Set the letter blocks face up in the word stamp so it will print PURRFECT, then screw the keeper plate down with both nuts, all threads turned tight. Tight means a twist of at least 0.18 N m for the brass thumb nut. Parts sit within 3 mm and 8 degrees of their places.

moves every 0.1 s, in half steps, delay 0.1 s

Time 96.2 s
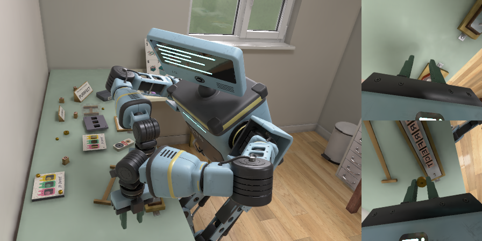C529 R488675448500600501599500511023e451608517 L481675403500600501585500553040e553605379

R541516485500482500500
R515514494
R503506498
R500500500499500498500
R500500500
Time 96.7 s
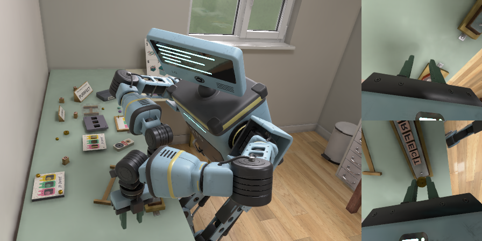C529 R496677445501600501597499522023e456609510 L481675403500600501585500553040e553605379

R500502500
R498518501
R498534501498500501500
R500538500
R500534500
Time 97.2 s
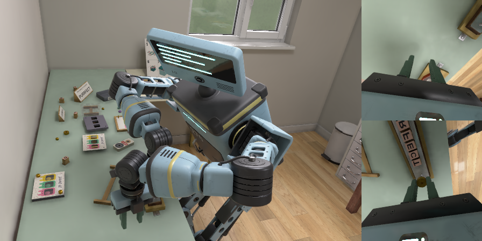C529 R496682445501600500597499523023e455611510 L481675403500600501585500553040e553605379

R500524500
R500516500
R500514500
R500514500
hold
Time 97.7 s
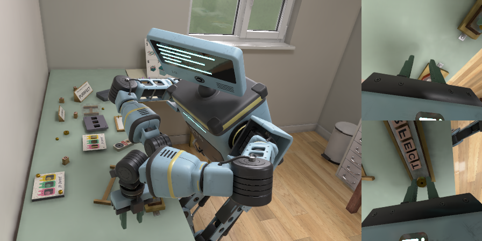C529 R496688445501600499597499523023e455615509 L481675403500600501585500553040e553605379

hold
hold
R500504500
R500508500500500500510
hold
hold
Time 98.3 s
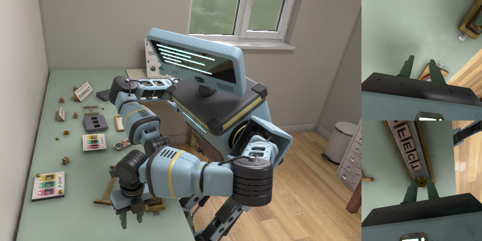C529 R496689445501600499597500523030e455616509 L481675403500600501585500553040e553605379

hold
R498496501 L501500504500498500493
R490480510500504500500 L506502523500488500500
R475464523500510500507 L516504545500474500500
R445466550500520500500e465468560 L525506576500458500500
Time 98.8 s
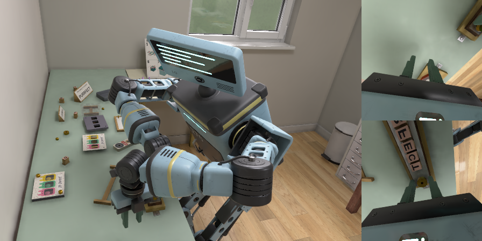C529 R495688446501600499598500522033e454615510 L482675405500600501583500556033e552605379

R419480576500530500500e450472588 L533510597500444500500
R404492589502536499500e444484607 L537510609500436500500
R401498592502538499500e451490612 L539512612500434500500
R403500590500536500500 L538514603502438499500e460492524
R401500589500536500500 L533514593502444499500e458498523
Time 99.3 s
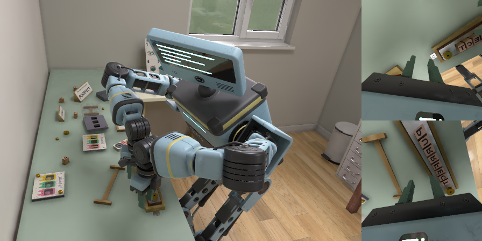C529 R474683465501600499600499494040e442609533 L490678430500600500545500589033e547599384

R401502589503536500500 L524518567502460499500e464500521
R400500590503538500500 L514518539500476500500
R403500590500538500500 L507512517500488500500
R403498590500536500500e502506605 L501504504
R401500592501536502500
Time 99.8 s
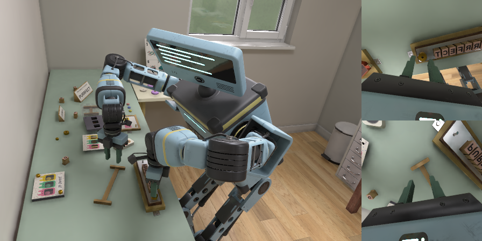C529 R450683487501600499593499464040e436611564 L496682445500600500515500599033e539599388

R401500592501536502500
R401500592502538499500
R401500589502538499500e515514565 L500500500
R401502589501536502500e517510557
R401500589501536502500e516512550
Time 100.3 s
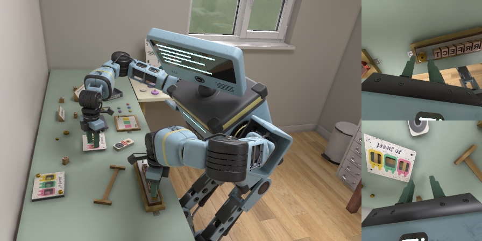C529 R420683513501600499573498432040e439614587 L496682445500600500514500599033e539599388

R403500590501536502500e513512538
R401500592501536502500e509510526
R400500590501536502500e505506514
R403504588500536500500
R415514577501532502500
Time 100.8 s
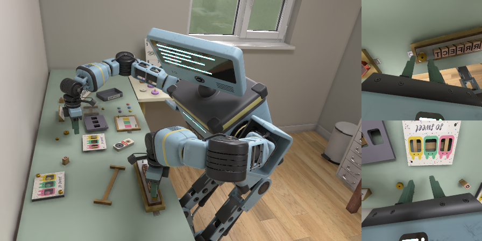C529 R393683538501600499546499411040e442617596 L496682445500600500514500599033e539599388

R433526561501526502500
R460538537501516502500
R481542514
R494528502
R499510498500500500500
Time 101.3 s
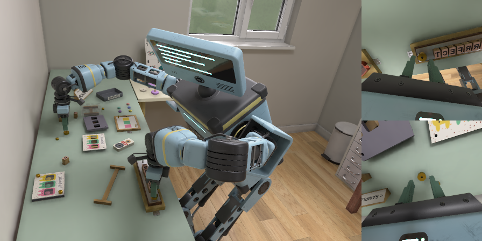C529 R378691552500600499527499404040e441622594 L496682445500600500514500599033e539599388

R502500499
hold
hold
hold
R500514500
R499526498
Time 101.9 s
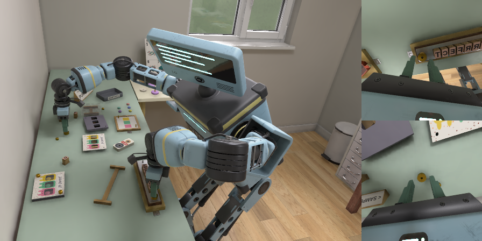C529 R378692551500600499527499404040e441623594 L496682445500600500514500599033e539599388

R499530498
R500524500500500500479
R501518502
R500508500
hold
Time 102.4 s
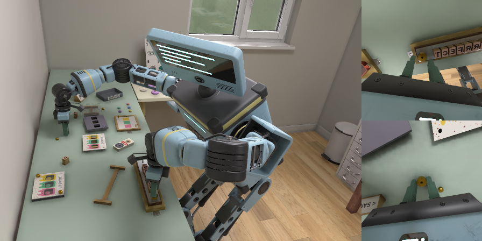C529 R378698551500600499527499404023e440625593 L496682445500600500514500599033e539599388

hold
R500476500500500500494
R506446495500498500500e506472508 Le500500500
R533424481500486500500
R567424463500472500500
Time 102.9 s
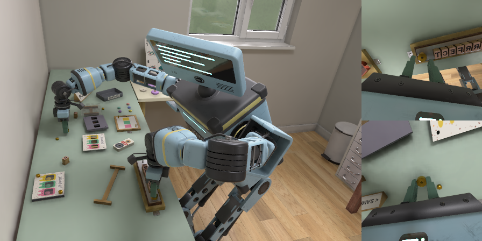C529 R378693551500600499528499404023e441623594 L496682445500600500514500599033e539599388

R594446449500460500500
R611472439502452499500
R618486434500448497500e511486515
R619488433499448498500e506484505
R621490432499448498500
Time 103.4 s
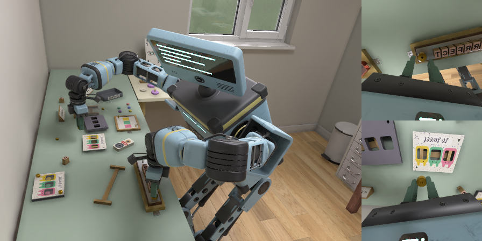C529 R403680538500600500561500421023e445617602 L496682445500600500514500599033e539599388

R622490434499446498500
R622490434500446497500
R619490433500448497500e484478457
R621490432499448498500e482470441
R619490433499448498500e481470432
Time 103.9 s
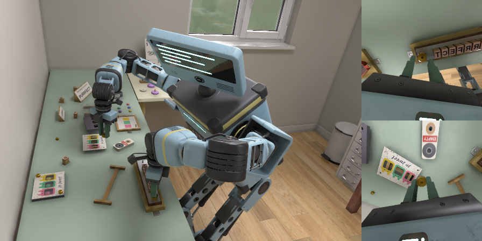C529 R436677520500600500591500459023e443613596 L496682445500600500514500599033e539599388

R619490433499448498500e480470418
R619490433499448498500e482470404
R616490435500450500500e487470393
R605496441500454497500e494474393
R577508456500466497500e496490416
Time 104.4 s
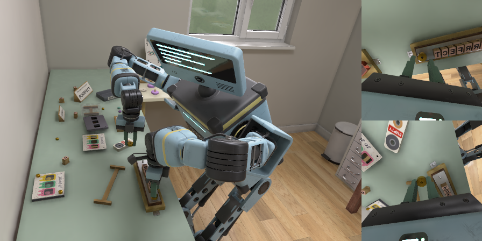C529 R464675505500600500600500501023e439604574 L496682445500600500514500599033e539599388

R546518474499480498500
R522514489
hold
hold
hold
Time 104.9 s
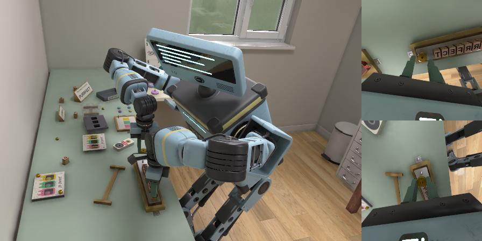C529 R479677497501600500597499522023e439603560 L496682445500600500514500599033e539599388

R499518498 L501512502
R499536498 L500524503
R500540500 L498528501
R498534501 L500524500
R500524500 L501516502
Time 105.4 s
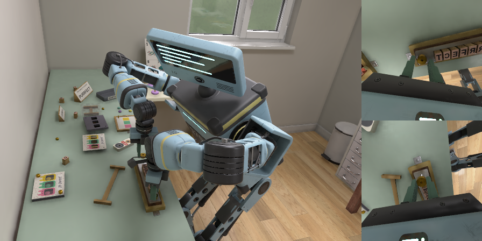C529 R479684497501600500597499522023e437607559 L496687445500600500514500599033e537601388

R500516500 L500508500500500500486
R500514500
R500514500e499504496
Re500498497
hold
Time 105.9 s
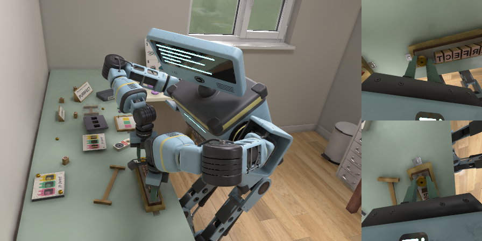C529 R479688497501600500598499522023e437610558 L496688445500600500514500599025e536602388

L500500500500500500493
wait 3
R500504500502546499500 L500502500500548500500
R500508500502594499500e501496494 L500502500500594500500e501512494
R500508500501612502500e503490493 L500504500500610500500
R500504500501612502500e502492496 L500504500500612500500
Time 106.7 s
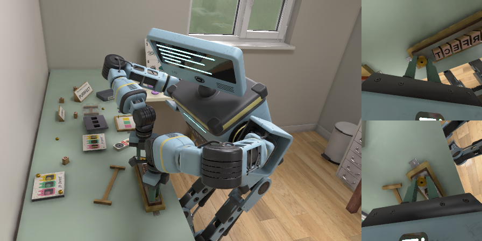C529 R479689497501600501599499488023e437609557 L496688445500600500546500589024e536604388

R500504500500614500500 L500504500502614499500
R500504500500614500500e502496499 L500504500502614499500e501512494
R502504499500614500500 L500504500500614500500
R502504499500616500500e504492495 L500504500500614500500
R502504499500614500500 L501504502502612499500
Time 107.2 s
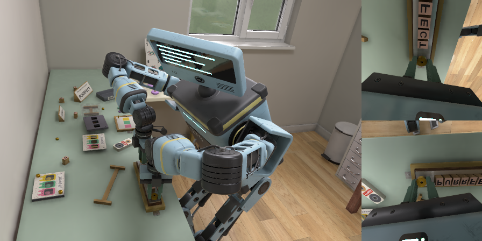C529 R479689497501600501539500408023e437607557 L496688445500600500600500504024e537607386

R502504499501614502500 L501504502502614499500e499514496
R502504499501616502500 L501504502500614500500
R500504497500614500500e504490495 L501504502500612500500e499508498
R500504497500614500500 L501504502502614499500
R500504497498614501500 L501504502502614499500
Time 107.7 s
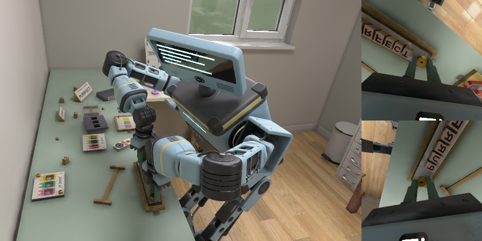C529 R479689498501600501438501422023e438605556 L496688445500600500553500415024e537610385

R500504497498614501500e504490495 L503504500502612499500e502510499
R500504497500614500500 L503504500500614500500
R499504496500614500500e505486494 L502504499500614500500
R499504496501616502500 L500504500499606498500
R499504496501616502500 L500504500499566498500
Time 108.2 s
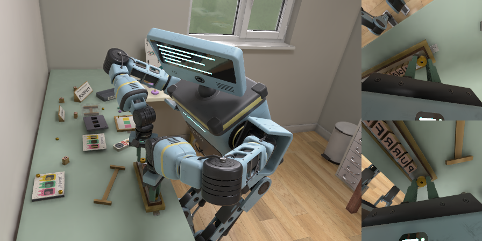C529 R479689498501600501400501505023e439602555 L496688445500600500462500407024e537612384

R498504497500614503500e504490495 L500504500500524500500
R498504497498614501500
R499504498500616500500e506486495
R499504498501614502500
R499504498501614502500
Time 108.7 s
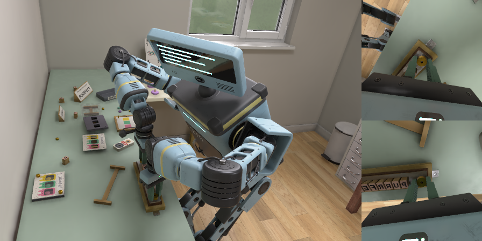C529 R479689497501600500467500594023e441599554 L496688445500600500429500429024e537613384

R499504498501614502500e506490491
R497504500501608502500
R498504501500568500500
R498504501500524500500
hold
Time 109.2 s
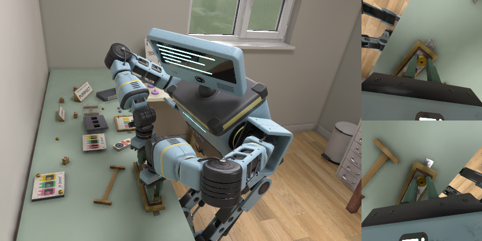C529 R479689497501600500555499584023e442596553 L496688445500600500429500430024e537613384

hold
R498504501501500502510 L500504500502500499510
R498504501501500502508 L500504500502500499507
L500504500500500500500
hold
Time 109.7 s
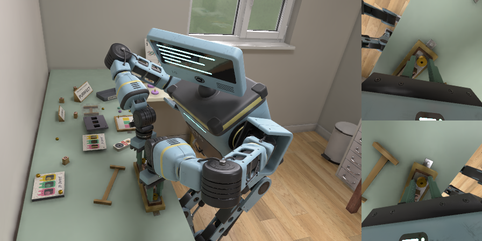C529 R479690497501600501557499582032e442596553 L496689445500600500429501430032e537614384

R502498499500490500500 L500500500500492500500
R502498499499450498500e487526509 L500498500500450500500e502488503
R500498500499408498500 L500496500500406500500
R498500501500386500500 L498498501500386500500e500490503
R500500500500382500500 L500498500500382500500
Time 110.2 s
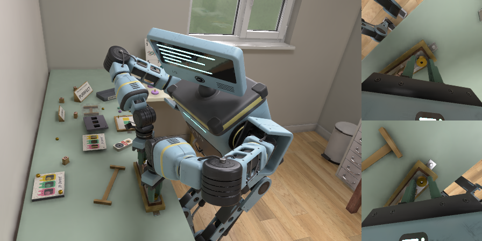C529 R479689497501600500524500597031e440600554 L496688445500600500458500409031e537612384

R502500499500382500500 L502498499500382500500e499486506
R500500500500380500500 L500500500500380500500
R500500500499380498500e496510505 L500500500500380500500e499488506
R500500500499382498500 L500500500500380500500
R500500500500382500500 L500500500500382500500e497488507
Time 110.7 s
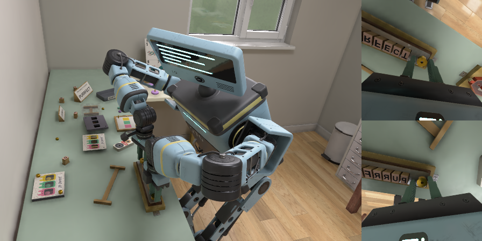C529 R479689497501600500424500565031e439604555 L496688445500600500562500422031e537609385

R500500500500380500500 L500500500500382500500
R500500500500380500500e497508502 L500500500500382500500e499486506
R500500500500382500500 L500500500500382500500
R500500500502380499500e498506501 L500500500500380500500e500486503
R500502500500382497500 L500500500500380500500
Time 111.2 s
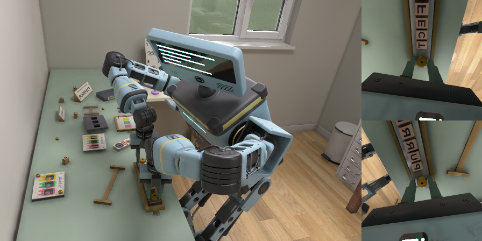C529 R479689497500600500408500461031e438607556 L496688445500600500598500520031e536606387

R500500500499382498500e498506504 L500500500500382500500e499484508
R500500500499382498500 L500500500500382500500
R500500500500380500500e498506501 L500500500500380500500e499484508
R500500500500382500500 L500500500500382500500
R500500500500382500500e498506501 L500500500500382500500e499482508
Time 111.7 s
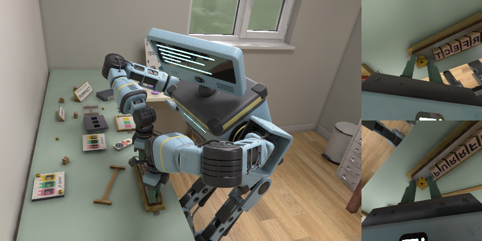C529 R479689497501600500494501400031e437609557 L496688445500600500525500597031e536602388

R500500500499380498500 L500500500500380500500
R500500500499382498500e500508500 L500500500500382500500
R500500500500382500500 L500500500500382500500e498480514
R500500500500382500500 L500500500499382498500
R500500500500380500500e498504501 L501500502499382498500
